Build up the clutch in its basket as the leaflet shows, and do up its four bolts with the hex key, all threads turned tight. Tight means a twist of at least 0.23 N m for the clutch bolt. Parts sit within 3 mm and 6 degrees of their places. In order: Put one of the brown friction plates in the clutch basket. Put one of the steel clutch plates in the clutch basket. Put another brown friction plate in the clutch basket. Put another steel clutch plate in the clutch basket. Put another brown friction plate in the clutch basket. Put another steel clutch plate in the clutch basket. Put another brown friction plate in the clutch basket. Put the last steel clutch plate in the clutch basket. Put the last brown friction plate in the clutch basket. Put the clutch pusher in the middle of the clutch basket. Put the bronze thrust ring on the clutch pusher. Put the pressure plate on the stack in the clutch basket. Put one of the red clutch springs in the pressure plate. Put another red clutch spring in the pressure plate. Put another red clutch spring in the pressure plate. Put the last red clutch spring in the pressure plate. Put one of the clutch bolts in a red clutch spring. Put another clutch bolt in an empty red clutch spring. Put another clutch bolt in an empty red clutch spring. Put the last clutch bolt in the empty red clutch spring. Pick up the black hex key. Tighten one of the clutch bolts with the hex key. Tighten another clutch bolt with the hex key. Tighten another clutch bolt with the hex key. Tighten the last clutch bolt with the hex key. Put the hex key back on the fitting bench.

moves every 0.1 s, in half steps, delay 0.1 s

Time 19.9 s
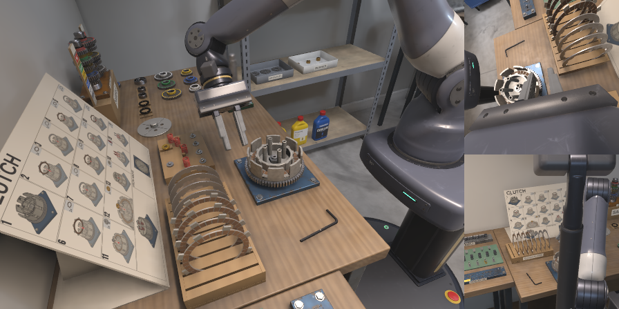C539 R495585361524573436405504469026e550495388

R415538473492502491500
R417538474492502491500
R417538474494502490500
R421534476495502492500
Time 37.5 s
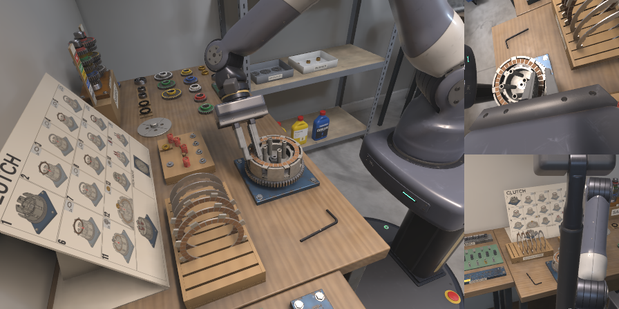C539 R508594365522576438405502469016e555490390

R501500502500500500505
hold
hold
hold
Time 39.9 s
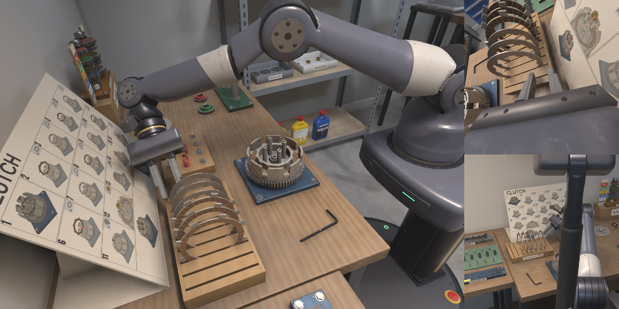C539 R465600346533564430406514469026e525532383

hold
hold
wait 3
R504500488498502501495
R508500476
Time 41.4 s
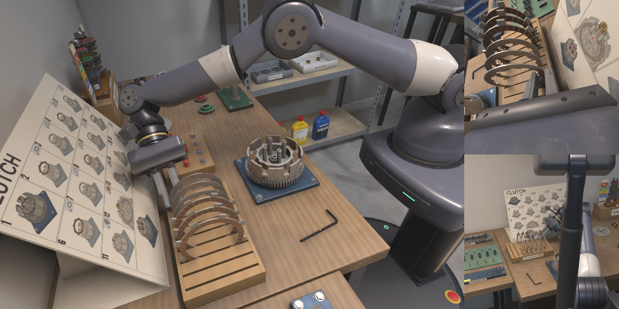C539 R467600340532564430406514470012e526529380

hold
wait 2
R502472499
R503446501501500502500
R514428508510500505500
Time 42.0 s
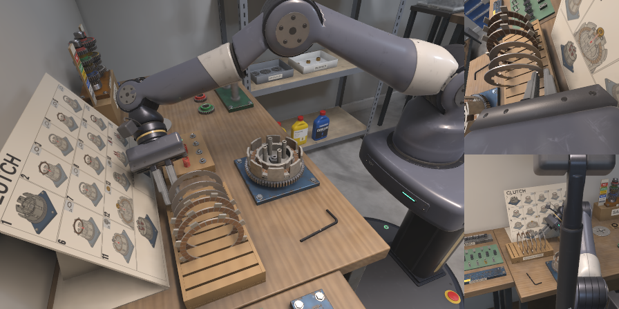C539 R467594340531564430406513470012e528526380

R526424515522500509500
R535422523533498515500
R542430526539498518500
R544442529542500518500
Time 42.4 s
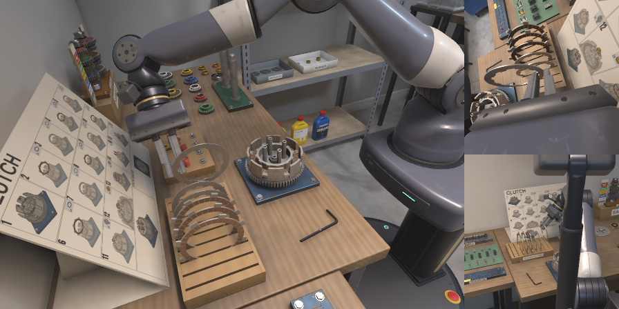C539 R473579344524581446404510472012e540505378

R545456531542500518500
R544472532543498520500
R544486532543498520500
R544496532542498518500
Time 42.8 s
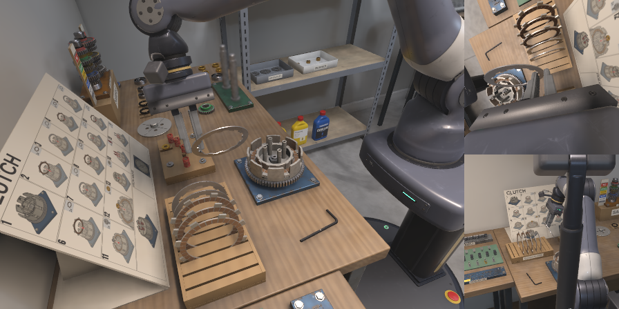C539 R482573351511596475404504474012e556489374

R544502532542500518500
R544510532543500520500
R544514532543500520500
R544516532542498518500
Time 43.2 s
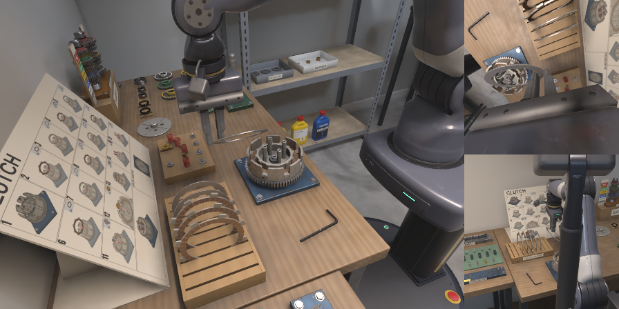C539 R492575357496600507403498474012e570481370

R544516532542498518500
R544514532543500520500
R544512532542500518500
R542514530542500518500
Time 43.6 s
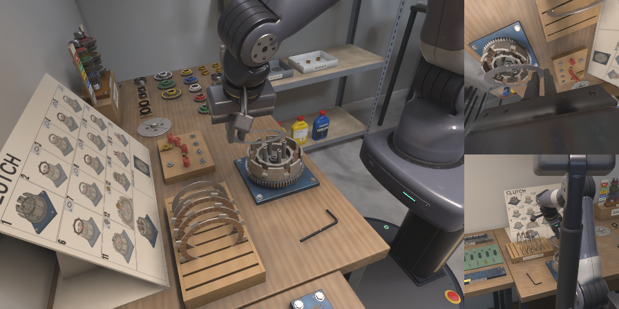C539 R501578364482591537404493472012e578478367

R540516529541500519500
R531528523531500516500
R520540516520500509500
R511546510512500504500
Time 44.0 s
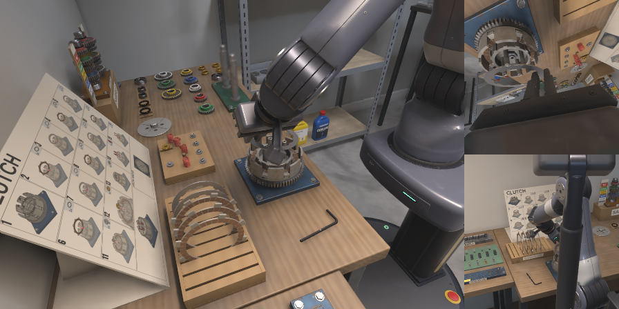C539 R508584369473577557405489469012e577479362

R505540504
R503524501
R501508502
hold
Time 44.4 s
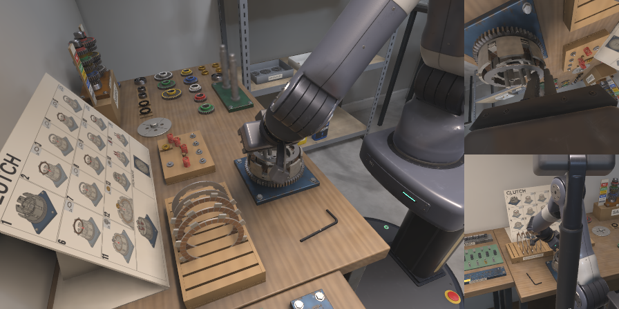C539 R508590369472576559406489469012e574481360

hold
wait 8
R501504502
R502510503501500502500
R502512503
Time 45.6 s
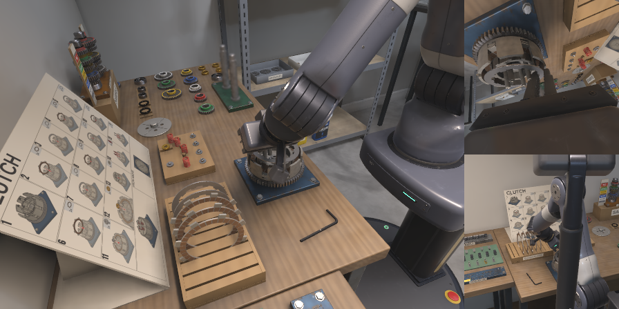C539 R508591369472576559406489469012e573481359

R501510502
R501508502
R501506502
R500502500
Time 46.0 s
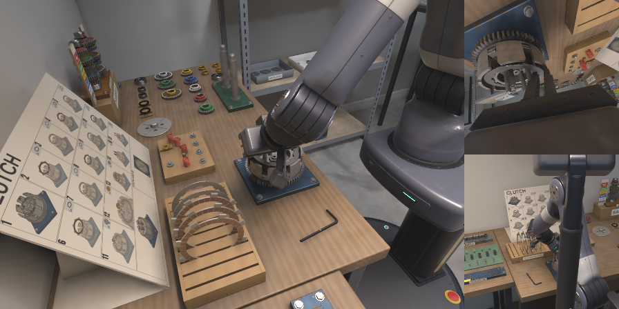C539 R508593369471575559406489469012e572482359

R500500500
R497500499502500499500
hold
R497500499502500499500
